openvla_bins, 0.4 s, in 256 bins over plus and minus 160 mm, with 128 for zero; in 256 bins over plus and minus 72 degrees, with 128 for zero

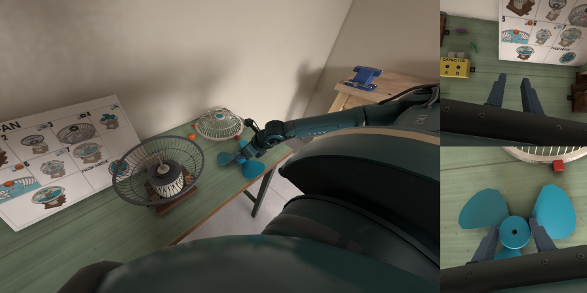R 93 33 647, -37 37 85, 68 -51 52, 53. L -514 112 229, -28 28 92, 86 -35 37, 27. Base. Head -38 43. Camera 505, 0 -73 -69

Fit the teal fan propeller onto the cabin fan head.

128 122 123 128 128 128 91 128 128 128 128 128 128 62 128 128 128 128 128
